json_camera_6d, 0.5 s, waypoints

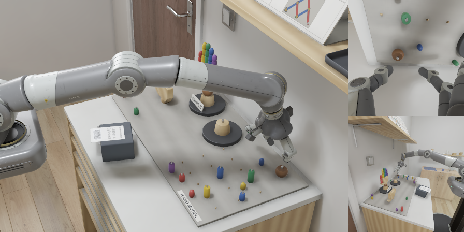R 333 103 1589, 24 64 73, -47 -58 67, 60, tips 0 -43 176, 30 123 159, 0 40 178, -30 122 159. Base. Camera 1127, 0 -81 -59
{"arm": {"position": [0.333, 0.103, 1.589], "rotation": [-0.847, 0.505, -0.164, -0.473, -0.577, 0.666], "gripper": 0.060, "thumb": [0.000, -0.043, 0.176], "index": [0.030, 0.123, 0.159], "middle": [0.000, 0.040, 0.178], "ring": [-0.030, 0.122, 0.159]}, "base": [0.000, 0.000, 0.000]}

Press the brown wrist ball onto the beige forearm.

{"arm": {"position": [0.350, 0.130, 1.588], "rotation": [-0.852, 0.509, -0.122, -0.445, -0.581, 0.681], "gripper": 0.060, "thumb": [0.000, -0.043, 0.176], "index": [0.030, 0.125, 0.156], "middle": [0.000, 0.041, 0.178], "ring": [-0.030, 0.126, 0.155]}, "base": [0.000, 0.000, 0.000]}
